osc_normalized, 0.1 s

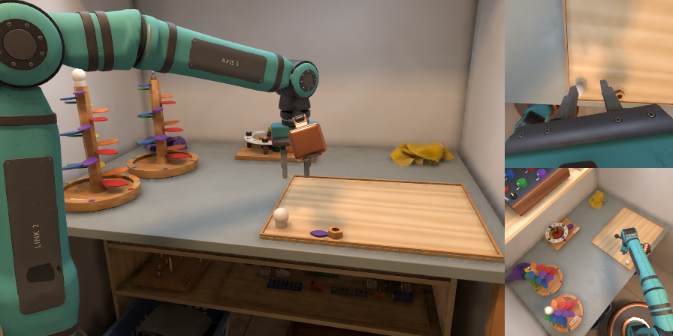R 489 -400 128, 1 0 -100, 22 -97 0, 42. Base. Camera -456 -512 456, 93 22 -31, 21 -98 -4

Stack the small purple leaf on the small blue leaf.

[-0.102, -0.110, -0.064, 0.004, -0.001, -0.093, 0.24, 0.000, 0.000, 0.000]
